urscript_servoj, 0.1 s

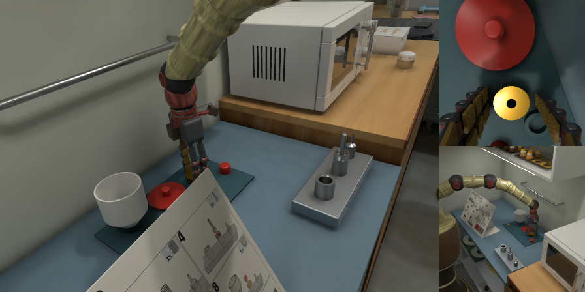R joints 35 61 19 48 0 52 -89, 673 -445 34, 0 0 -100, 81 -58 0, 66. Torso joints 253. Base. Camera 339 135 524, 34 -78 -53, -93 -35 -8
servoj([0.6048, 1.0706, 0.3309, 0.8315, -0.0036, 0.9026, -1.5499])
rq_move(127)
set_torso([0.253])
set_base([0.000, 0.000, 0.0000])

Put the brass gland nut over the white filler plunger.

servoj([0.6048, 1.0689, 0.3344, 0.8345, -0.0036, 0.8956, -1.5494])
